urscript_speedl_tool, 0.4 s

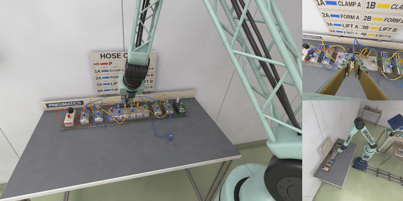R -121 548 809, -21 82 53, 97 8 25, 12. Base. Camera 721, 3 56 83, 100 -5 0

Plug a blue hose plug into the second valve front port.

speedl(in_tool([-0.062, 0.001, 0.123, -0.17, 0.19, -0.06]), a=5)
rq_move(254)
set_base([0.000, 0.000, 0.000])
